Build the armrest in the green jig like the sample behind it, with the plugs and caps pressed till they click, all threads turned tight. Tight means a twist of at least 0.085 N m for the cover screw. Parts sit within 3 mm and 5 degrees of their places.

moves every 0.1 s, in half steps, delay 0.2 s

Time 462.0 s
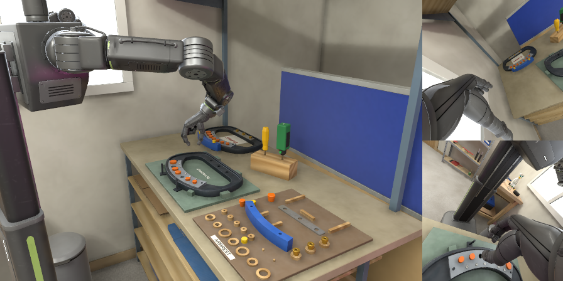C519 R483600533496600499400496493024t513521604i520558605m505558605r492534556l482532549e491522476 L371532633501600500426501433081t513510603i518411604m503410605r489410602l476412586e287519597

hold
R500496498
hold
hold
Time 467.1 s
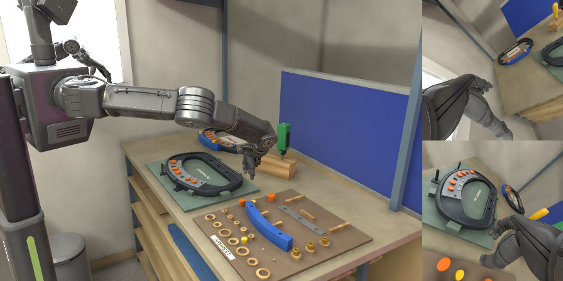C519 R537628515499600500491500600040t513513605i520566605m505566605r492534556l482532549e490551451 L371562633501600500426501433081t513510603i518411604m503410605r489410602l476412586e288549597

R575510473500552498500
R573514475500552498500
R569518475500552498500
R555526480500550498500
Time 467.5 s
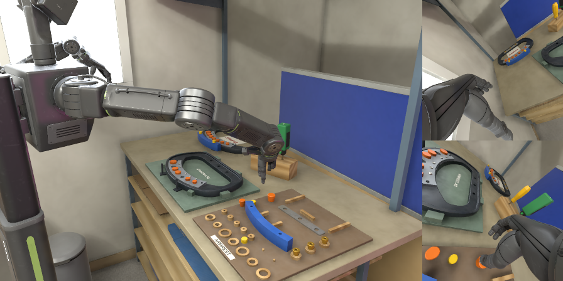C519 R549630511500600500519500598040t513513605i520566605m505566605r492534556l482532549e490553453 L371562633501600500426501433081t513510603i518411604m503410605r489410602l476412586e288549597

R539536485500546500500
R522532491500534498500
hold
hold
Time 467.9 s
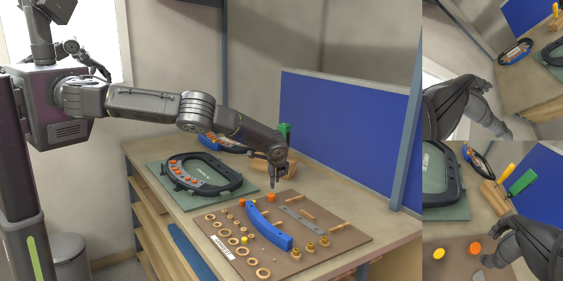C519 R555634509499600500540501592040t513513605i520566605m505566605r492534556l482532549e490556456 L371562633501600500426501433081t513510603i518411604m503410605r489410602l476412586e287549597

hold
hold
R498498500
hold
R494504502
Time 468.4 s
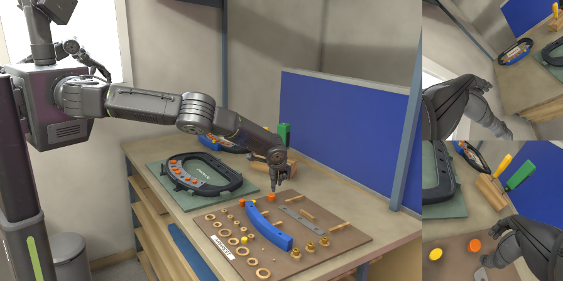C519 R555636509500600500543500590040t513513605i520566605m505566605r492534556l482532549e490556456 L371562633501600500426501433081t513510603i518411604m503410605r489410602l476412586e287549597

R488520506
R482536507
R482542509
R486542507
R490536504
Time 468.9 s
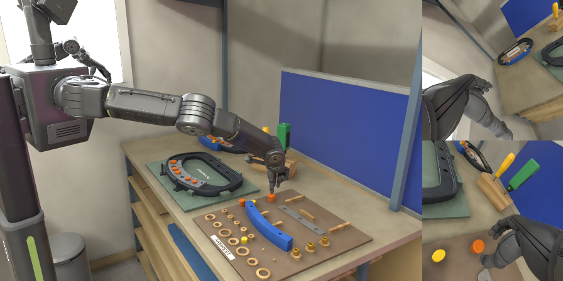C519 R553640510500600500543500590040t513513605i520566605m505566605r492534556l482532549e490558457 L371562633501600500426501433081t513510603i518411604m503410605r489410602l476412586e287549597

R494530500
hold
hold
hold
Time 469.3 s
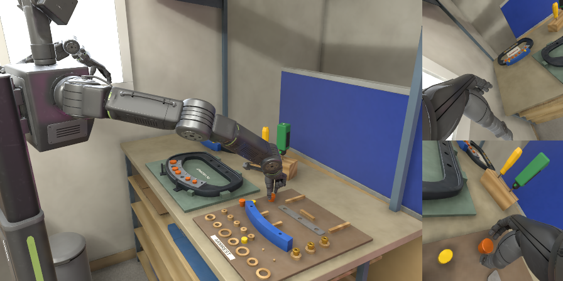C519 R553645510500600500543500590040t513513605i520566605m505566605r492534556l482532549e490561458 L371562633501600500426501433081t513510603i518411604m503410605r489410602l476412586e287549597

R496500500
hold
hold
hold
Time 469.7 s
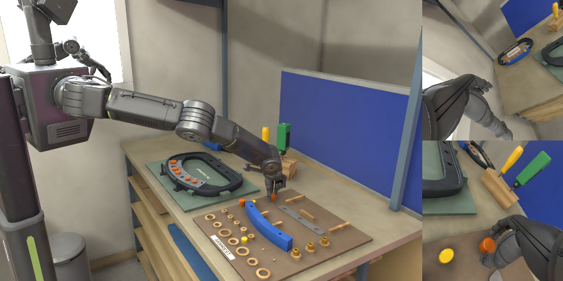C519 R552645510500600500543500590040t513513605i520566605m505566605r492534556l482532549e490562458 L371562633501600500426501433081t513510603i518411604m503410605r489410602l476412586e287549597

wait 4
Rt500505500i500495500m500495500
hold
Rt500505500i500495500m500495500
Rt500505500i500495500m500494500
Rt500504500i500495500m500494500
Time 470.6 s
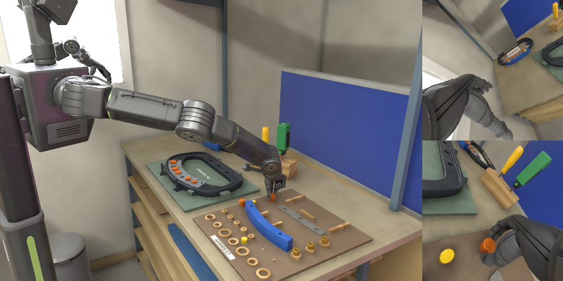C519 R552645510500600500543500590030t513518605i520561605m505560605r492534556l482532549e490562458 L371562633501600500426501433081t513510603i518411604m503410605r489410602l476412586e287549597

Rt500504500i500495500m500494500
Rt500505500i500495500m500494500
Rt500500499i500495500m500500499
Rt500503499i500499500m500498499
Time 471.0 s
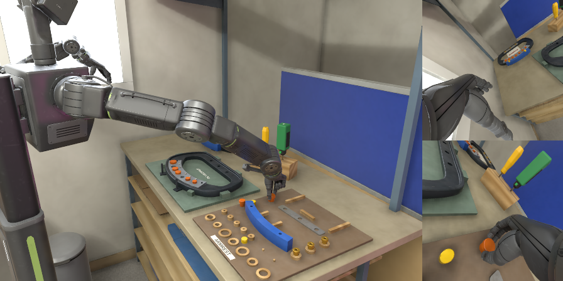C519 R552645510500600500543500590023t513520605i520556606m505556606r492534556l482532549e490562458 L371562633501600500426501433081t513510603i518411604m503410605r489410602l476412586e287549597

Rt500508498i499498499m500496498r500500499
Rt501510498r500500497l500500498
Ri499497499l501500498
hold
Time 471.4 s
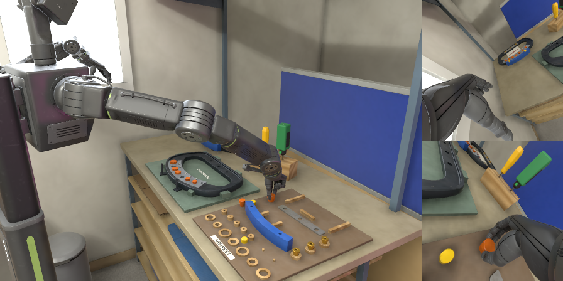C519 R552645510500600500543500590022t513520604i520555605m506556605r492534555l482532549e490562458 L371562633501600500426501433081t513510603i518411604m503410605r489410602l476412586e287549597

Rm500495499r500500498l501501498
Rr500500498l500500498
hold
Rm499495498r500500498l500500498
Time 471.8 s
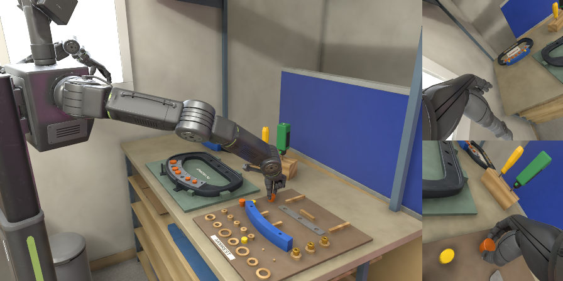C519 R552645510500600500543500590022t513521604i520555605m506556606r492534551l483533546e490562458 L371562633501600500426501433081t513510603i518411604m503410605r489410602l476412586e287549597

hold
hold
R498472500r500501498l500501499
R496446502
